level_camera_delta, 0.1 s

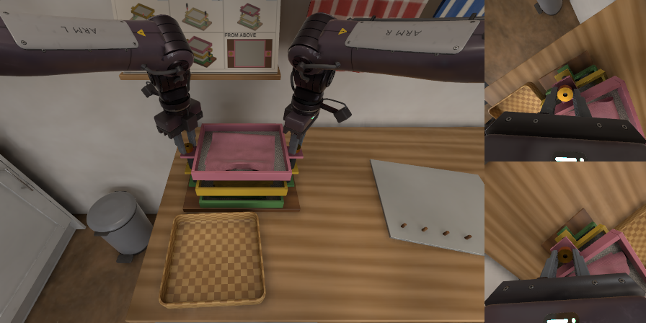R 150 408 437, 0 100 1, -58 1 -81, 27. L -154 407 438, 0 100 0, 58 0 81, 29. Base. Head 0 47. Camera 593, 0 73 68, 100 0 0

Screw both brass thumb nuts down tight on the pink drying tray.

R500500500500500500515 L500501499500500500515 B500500500
